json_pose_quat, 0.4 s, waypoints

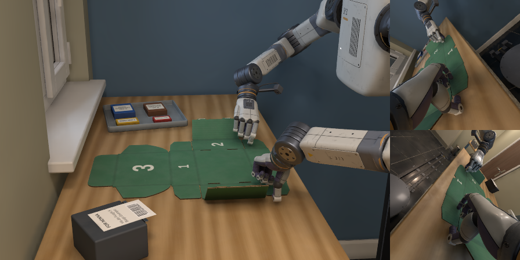R 361 -166 -1, 15 10 -98, 3 99 10, 30, tips 15 16 107, 16 78 108, 6 43 74, -10 40 66, -22 39 60. L 357 168 -1, 15 -10 -98, -4 99 -10, 30, tips 16 -16 107, 16 -78 107, 6 -44 74, -10 -40 66, -22 -39 60. Base. Camera 620 1270 579, -6 -94 -35, -100 7 0
{"right": {"position": [0.361, -0.166, -0.001], "rotation": [0.073, 0.017, 0.996, 0.050], "gripper": 0.030, "thumb": [0.015, 0.016, 0.107], "index": [0.016, 0.078, 0.108], "middle": [0.006, 0.043, 0.074], "ring": [-0.010, 0.040, 0.066], "little": [-0.022, 0.039, 0.060]}, "left": {"position": [0.357, 0.168, -0.001], "rotation": [0.073, -0.024, 0.996, -0.051], "gripper": 0.030, "thumb": [0.016, -0.016, 0.107], "index": [0.016, -0.078, 0.107], "middle": [0.006, -0.044, 0.074], "ring": [-0.010, -0.040, 0.066], "little": [-0.022, -0.039, 0.060]}, "base": [0.000, 0.000, 0.000]}

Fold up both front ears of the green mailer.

{"right": {"position": [0.360, -0.154, -0.004], "rotation": [0.071, 0.017, 0.996, 0.051], "thumb": [0.016, 0.016, 0.107], "index": [0.016, 0.078, 0.107], "middle": [0.006, 0.044, 0.075], "little": [-0.021, 0.039, 0.060]}, "left": {"position": [0.358, 0.156, -0.005], "rotation": [0.069, -0.024, 0.996, -0.051], "thumb": [0.016, -0.015, 0.107], "little": [-0.021, -0.039, 0.059]}}
